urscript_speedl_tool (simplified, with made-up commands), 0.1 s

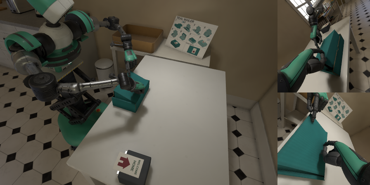R -16 635 642, 2 100 2, 58 -3 82, 0, tips 33 77 95, 29 110 121, 6 40 64, -10 37 59, -22 38 55. L -62 603 858, 5 99 -16, -26 17 95, 0, tips 33 -78 95, 29 -110 121, 5 -40 64, -10 -38 59, -22 -38 54. Base. Camera 1476, 0 69 72, 100 -1 0

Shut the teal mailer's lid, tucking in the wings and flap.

right: speedl(in_tool([-0.001, 0.000, -0.070, 0.00, 0.00, 0.00]), a=5)
right: rq_move(255)
right: set_thumb([0.000, 0.000, 0.000])
right: set_index([-0.009, -0.009, 0.005])
right: set_middle([0.000, 0.000, 0.000])
right: set_ring([0.000, 0.000, 0.000])
right: set_little([0.000, 0.000, 0.000])
left: speedl(in_tool([0.022, 0.023, 0.040, 0.00, 0.00, 0.00]), a=5)
left: rq_move(255)
left: set_thumb([0.000, 0.000, 0.000])
left: set_index([0.000, 0.000, 0.000])
left: set_middle([0.000, 0.000, 0.000])
left: set_ring([0.000, 0.000, 0.000])
left: set_little([0.000, 0.000, 0.000])
set_base([0.000, 0.000, 0.00])
